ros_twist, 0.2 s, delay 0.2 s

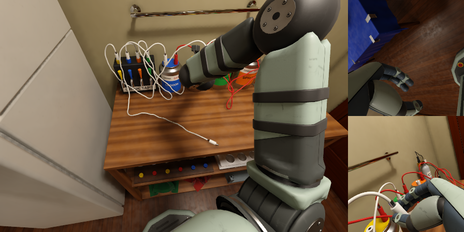R 559 -422 286, 93 -22 -29, -20 -97 11, 10, tips 12 26 104, 18 48 106, 5 49 105, -9 36 47. L 120 438 252, -32 -70 -63, 40 -71 58, 26, tips 13 -20 104, 20 -59 105, 5 -59 105, -8 -34 56. Base. Head -27 50. Camera 121 -35 584, 57 -30 -77, -46 -89 0

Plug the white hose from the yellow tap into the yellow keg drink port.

right_twist: {linear: {x: 0.103, y: -0.015, z: -0.073}, angular: {x: 0.09, y: -0.40, z: -0.22}}
right_gripper: {position: 0.000}
right_thumb: {thumb_x: 0.000, thumb_y: 0.000, thumb_z: 0.000}
right_index: {index_x: 0.000, index_y: 0.000, index_z: 0.000}
right_middle: {middle_x: 0.000, middle_y: 0.000, middle_z: 0.000}
right_ring: {ring_x: 0.000, ring_y: 0.000, ring_z: 0.000}
left_twist: {linear: {x: 0.000, y: 0.000, z: 0.000}, angular: {x: 0.00, y: 0.00, z: 0.00}}
left_gripper: {position: 0.026}
left_thumb: {thumb_x: 0.000, thumb_y: 0.000, thumb_z: 0.000}
left_index: {index_x: 0.000, index_y: 0.000, index_z: 0.000}
left_middle: {middle_x: 0.000, middle_y: 0.000, middle_z: 0.000}
left_ring: {ring_x: 0.000, ring_y: 0.000, ring_z: 0.000}
cmd_vel: {linear: {x: 0.000, y: 0.000}, angular: {z: 0.00}}
head: {pan: 0.00, tilt: 0.00}
